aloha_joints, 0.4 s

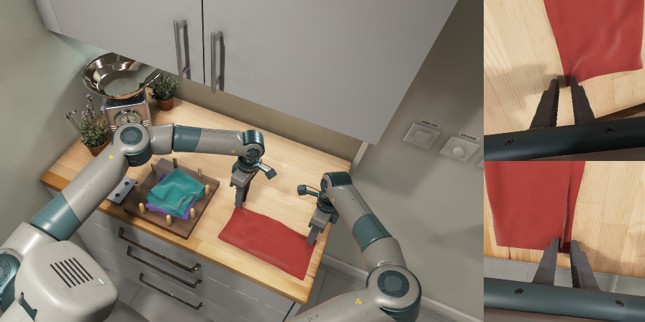R joints 113 47 -123 91 -69 82 -49, 607 -363 22, -17 0 -99, 98 -9 -17, 20. L joints 97 -2 -99 64 -70 89 -31, 630 -97 24, -17 0 -99, -98 9 17, 20. Torso joints 652. Base. Camera 17 -306 1092, 57 20 -79, 41 -91 6
[1.701, -0.033, -1.736, 1.112, -1.229, 1.552, -0.540, 0.15, 1.967, 0.821, -2.141, 1.584, -1.200, 1.435, -0.854, 0.16, 0.652, 0.000, 0.000, 0.000]

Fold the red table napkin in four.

[1.745, -0.023, -1.749, 1.152, -1.305, 1.494, -0.510, 0.15, 1.997, 0.841, -2.120, 1.614, -1.274, 1.370, -0.825, 0.16, 0.652, 0.000, 0.000, 0.000]
